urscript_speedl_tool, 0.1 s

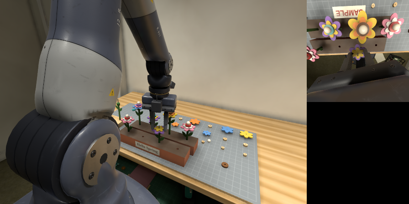R 17 298 471, 0 100 -1, 96 0 -27, 35. Base. Camera 421, -1 39 92, 100 1 0

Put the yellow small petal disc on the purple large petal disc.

speedl(in_tool([0.000, 0.000, 0.000, 0.00, 0.00, 0.00]), a=5)
rq_move(139)
set_base([0.000, 0.000, 0.00])
